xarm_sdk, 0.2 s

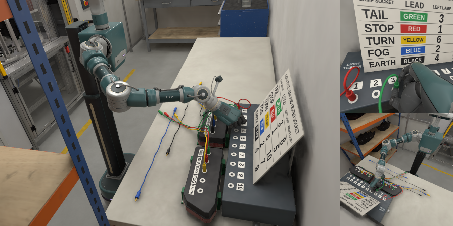R 742 -238 91, 27 44 -86, 87 -50 2, 2, tips 18 34 107, 19 57 108, 7 45 62, -10 43 56, -22 42 50. Base. Camera 776 -1198 788, -28 79 -55, 96 27 -10
arm.set_servo_cartesian([741.7, -238.1, 91.1, 178.8, -30.8, 60.9])
arm.set_gripper_position(18)
arm.move_thumb(18.4, 34.3, 106.6)
arm.move_index(18.8, 57.4, 107.6)
arm.move_middle(6.6, 45.3, 62.1)
arm.move_ring(-10.3, 42.9, 55.6)
arm.move_little(-21.9, 41.8, 50.4)
base.move(0.0, 0.0, 0.0)

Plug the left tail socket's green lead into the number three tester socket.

arm.set_servo_cartesian([741.5, -238.0, 81.6, 179.1, -30.5, 60.7])
arm.set_gripper_position(0)
arm.move_thumb(20.1, 53.5, 95.6)
arm.move_index(22.2, 41.1, 96.7)
arm.move_middle(6.6, 45.1, 61.5)
arm.move_ring(-10.8, 43.1, 55.8)
arm.move_little(-21.5, 42.6, 49.7)
